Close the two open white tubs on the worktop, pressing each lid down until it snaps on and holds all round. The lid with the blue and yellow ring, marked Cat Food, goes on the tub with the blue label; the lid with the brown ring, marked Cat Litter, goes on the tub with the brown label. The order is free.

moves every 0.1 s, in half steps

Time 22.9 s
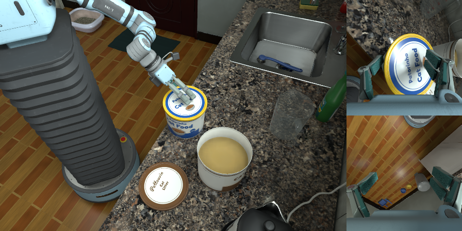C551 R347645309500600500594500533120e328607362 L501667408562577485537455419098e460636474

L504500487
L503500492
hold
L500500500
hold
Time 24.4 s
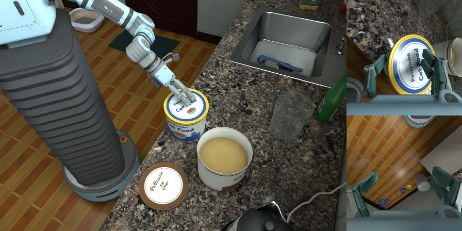C551 R347645309500600500594500533120e328607362 L501666406563576484536453419085e459638473

hold
L500500500500500502496
hold
L500500500
hold
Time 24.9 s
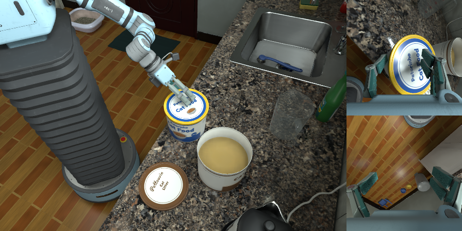C551 R347645309500600500594500533120e328607362 L500666406562577484536454419082e459637473

hold
hold
L498504500502498500495
L498504500502498500492
L498506500
hold
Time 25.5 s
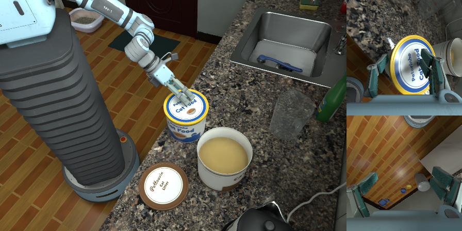C551 R347645309500600500594500533120e328607362 L500665406563576484536453420077e458638472

L500508500
hold
hold
L502508500502500502506
hold
hold
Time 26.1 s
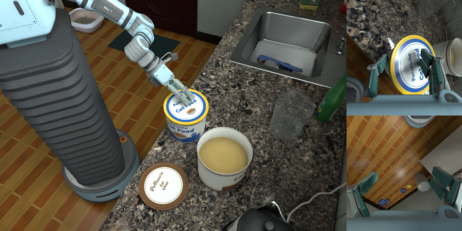C551 R347645309500600500594500533120e328607362 L500665406563576484536453420077e458638472

hold
L502508500504500501490
L500510500
L500512502504500501494
hold
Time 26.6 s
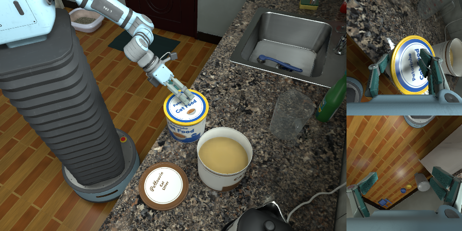C551 R347645309500600500594500533120e328607362 L500665406564575484536452420073e458638473

L502512500
hold
L502512500504500503506
hold
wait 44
L499504508502500502510
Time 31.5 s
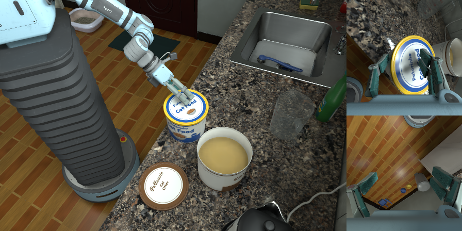C551 R347645309500600500594500533120e328607362 L499665406564575484536452420073e458639472

L490496515498498500504
L468482518485494490500
L445472515469490478484
L436478506456488471500
L439490498452488470482
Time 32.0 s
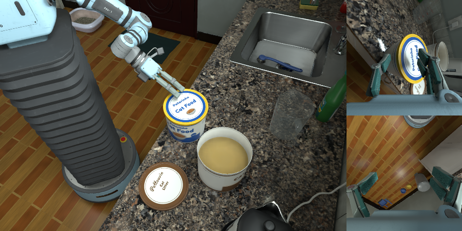C551 R347645309500600500594500533120e328607362 L490661409573562473533433434067e452642482

L446500491452486468500
L452508486452484468478
L460514483454486468500
L464518484456486467479
L474520485460490471500
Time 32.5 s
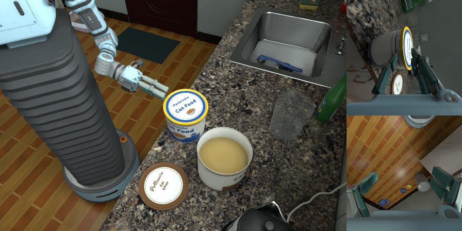C551 R347645308500600500594500533120e328607362 L479663406588530465519407468035e412659483

L486522486463492475490
L506518487474496483500
L521514487485498490500
L523508491
L517504494
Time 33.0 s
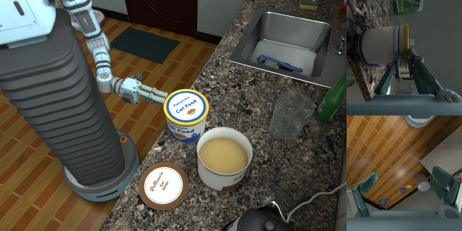C551 R347645309500600500594500533120e328607362 L480667402594506465504400493019e407660479

L508502497
L502500500
hold
hold
hold
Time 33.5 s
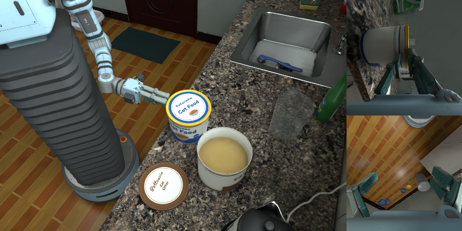C551 R347645309500600500594500533120e328607362 L481667402593507465505400492019e409660479

L500494498496500499500
L498488496494502499500
L501490496
L506496497
L510498497
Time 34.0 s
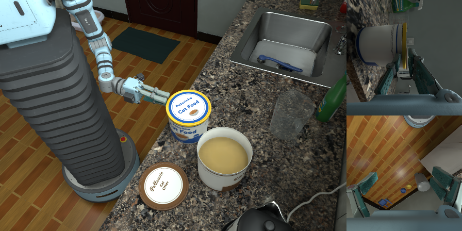C551 R347645309500600500594500533120e328607362 L481666401593506464504400495019e409660479

L510500497
hold
hold
hold
hold
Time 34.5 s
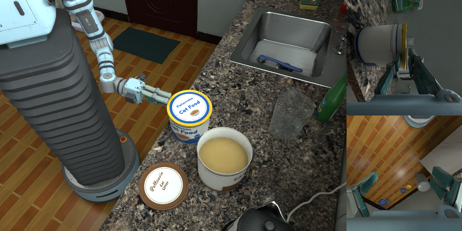C551 R347645309500600500594500533120e328607362 L483666401593506464504400495019e411660478

hold
L502500500500500500494
L504500499
L504500498
L504500498500500500487
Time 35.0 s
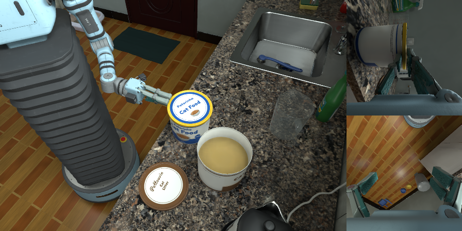C551 R347645309500600500594500533120e328607362 L483666401593506464504400495013e411660478

L506500499
L506498499
L504494499
L500492500
L500488500
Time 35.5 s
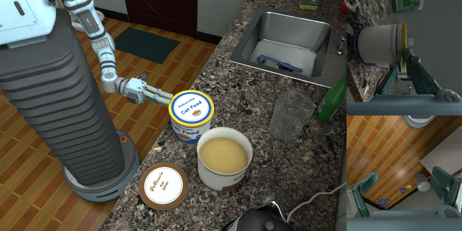C551 R347645308500600500594500533120e328607362 L484665400593506464505400495009e413660478

L498486500
hold
L498494500
L500498500499500496500
L500498500
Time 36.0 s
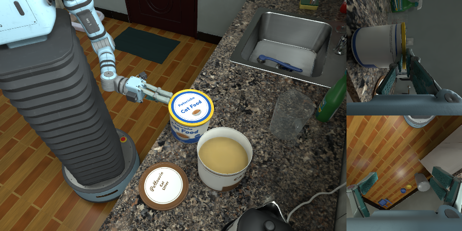C551 R347645308500600500594500533120e328607362 L484664400593505464504400495008e413660478

hold
hold
hold
hold
L500502502501500508500
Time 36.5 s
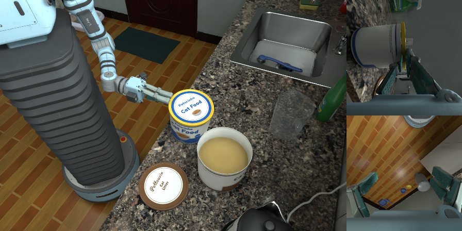C551 R347645308500600500594500533120e328607362 L484664400593505464503400495008e413660478

L500504500504500516500
L500504500506500519500
L500500500509500521500
L500498500508500519500
L498496500506500513500
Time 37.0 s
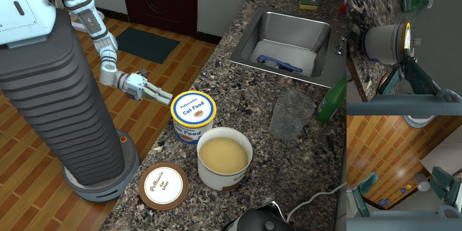C551 R347645309500600500594500533120e328607362 L484664400591522465519403489000e416660477

hold
hold
L498488502501500506500
L500478502504500516500
L517472506508498529500
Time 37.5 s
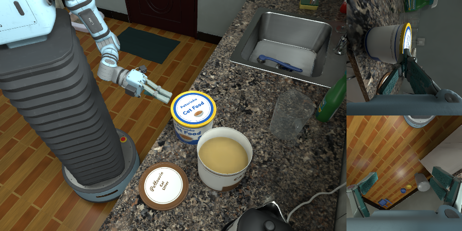C551 R347645309500600500594500533120e328607362 L484661401589530466527405487000e420659477

L537472509511498541500
L560480515514500545500
L577488520516500544500
L578494524515498540500
L561498522510498533500
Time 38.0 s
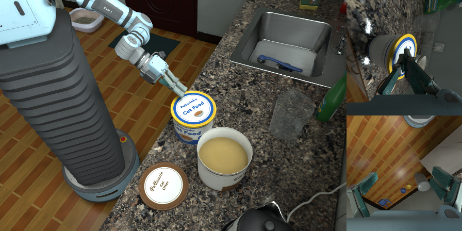C551 R347645308500600500594500533120e328607362 L499658404573563472558422477000e459637478

L534506514504498520500
L509514505
L498516500
L498514498
L500512500
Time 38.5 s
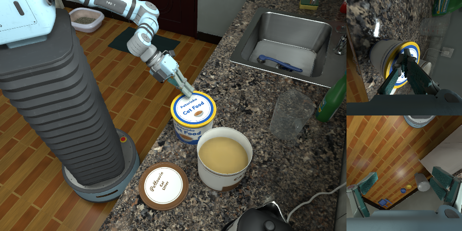C551 R347645309500600500594500533120e328607362 L504661406567569474565428476000e464630480

L502512500
L504516499
L504518499
L506522499
L506524499
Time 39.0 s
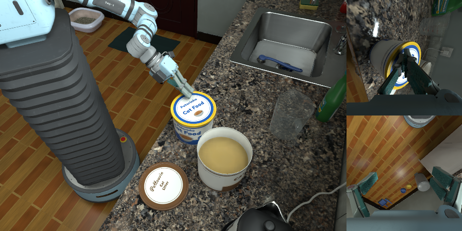C551 R346645309500600500594500533120e328607362 L503661406568568473564427476000e463631480

hold
hold
L504510499503500506500
L504494499501496506510
L505478493487482510507
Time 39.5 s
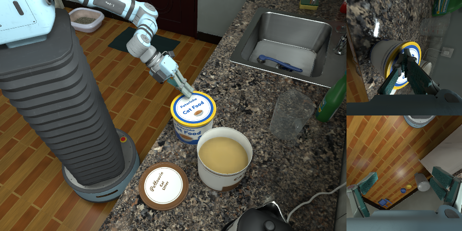C551 R347645309500600500594500533120e328607362 L504661406568569474565427476001e463631480

L504464487474466515509
L506466481460450519500
L507478477452438522513
L509488473450434522500
L512492470450434522530
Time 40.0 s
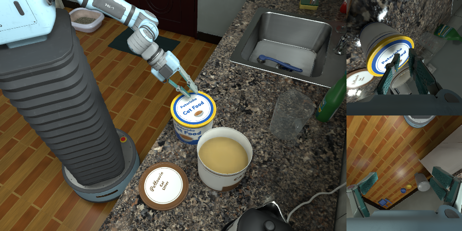C551 R347645309500600500594500533120e328607362 L506654401565573480575442533021e463634468

L513498472452438520500
L513502472454442520540
L511504476462452515528
L509506479469460512540
L507508479473466511529
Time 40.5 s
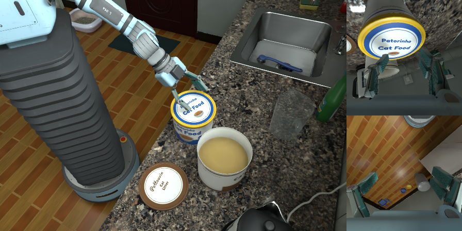C551 R347645308500600500594500533120e328607362 L509655394561577483554475580082e460636456

L507510479473468511538
L506516483477472509500
L506520487483478506500
L503524494
L500524498
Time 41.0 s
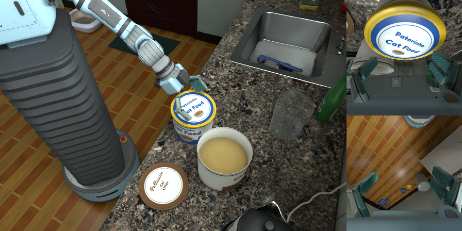C551 R347645308500600500594500533120e328607362 L511660390558579483535494593119e458637452

hold
L498504502
hold
L500500500
hold
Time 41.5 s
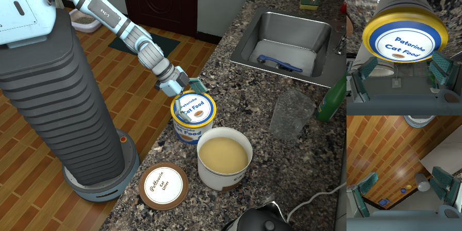C551 R347645309500600500594500533120e328607362 L511662390559579483536494593119e458638452

L500504500502500500500
L500508502506500497500
L500510502508500497500
L500508502506500499500
L500506502504500499500
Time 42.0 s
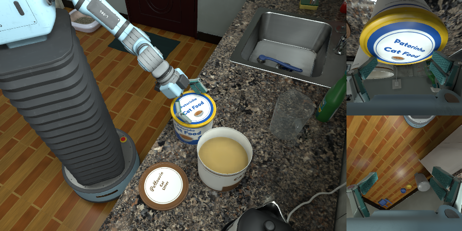C551 R347645309500600500594500533120e328607362 L511663390560579486536490593120e456639451

hold
hold
L498504500500504500500
L498504500500510500500
L500504500500514502500
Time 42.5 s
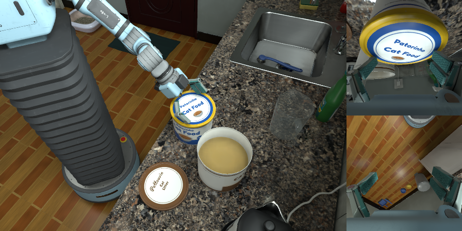C551 R347645309500600500594500533120e328607362 L510663390560579484540489591120e456639452

L502504500500514502500
L500504500500514500500
L500504500498514500500
L500504500498514500500
L500504502500514500500
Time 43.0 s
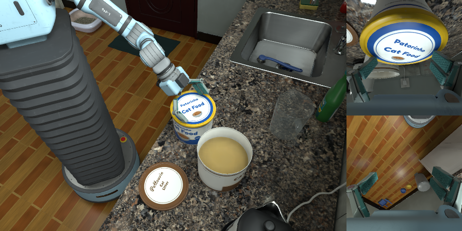C551 R347645309500600500594500533120e328607362 L510663390557578476551489585120e459638457

L500504502500516500500
L500504502500516502500
L500504502500514502500
L500504502500514500500
L498504502500514500500
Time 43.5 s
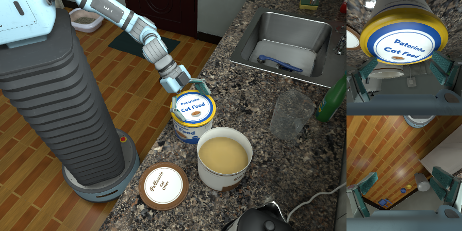C551 R347645309500600500594500533120e328607362 L510663390553579468562489578120e462635463

L500504502498512500500
L500504502498508502500
L500504502500504502500
hold
hold
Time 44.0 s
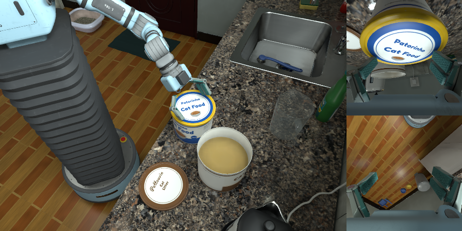C551 R347645309500600500594500533120e328607362 L510663391551579466565490575120e463633466

hold
hold
L502504500500498500500
L502504502500492500500
L500504502502486500500
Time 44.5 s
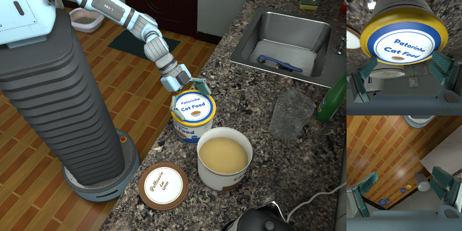C551 R347645309500600500594500533120e328607362 L510663391552579467563490577120e463634465

L498504502502478500500
L498504502502472500500
L498504502502470500500
L498504502502470500500
L499500504500474500500
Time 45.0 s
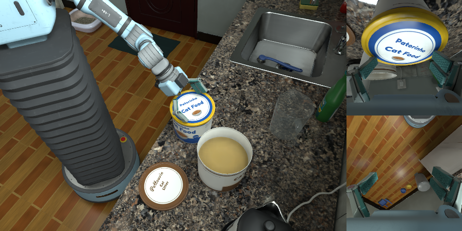C551 R347645308500600500594500533120e328607362 L510664392559579482543489590120e458639456

L499500504500478500500
L501498504494486501500
L500496502486492504500
L500496502484498504500
L500498502486500504500
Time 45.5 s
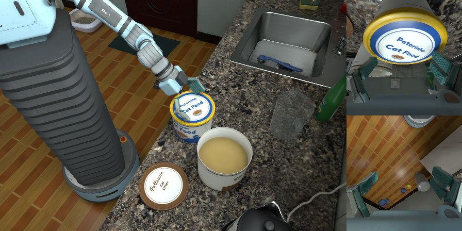C551 R347645308500600500594500533120e328607362 L509663392558579480535498594119e458638456

L500498502
hold
L500494500504500499500
L502488498510496497500
L505486489514482496500
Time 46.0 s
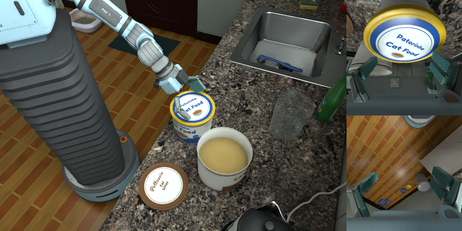C551 R347645309500600500594500533120e328607362 L510661392559579483533496594119e459638456

L507488479514468498500
L509494473514460498500
L507500473514460498500
L502506484512476498500
L497510492510492497500
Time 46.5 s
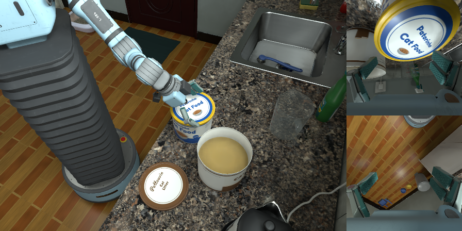C551 R347646308500600500594500533120e328607362 L512662387560579509505484599119e451636432

L498512500508498497500
L500512502506500499500
hold
hold
hold
